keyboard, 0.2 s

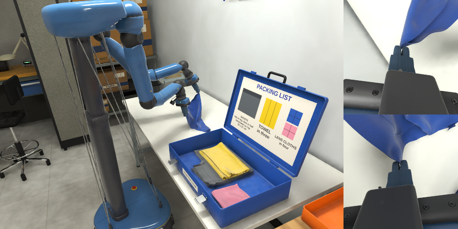R 48 733 1517, 18 98 -3, 77 -16 -61, 2. L 154 627 1693, 45 89 0, -85 43 31, 2. Base. Camera 850, -3 43 90, 100 7 0

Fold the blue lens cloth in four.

R> d3 r20 s12 q2 l2 L> r10 s4 z2
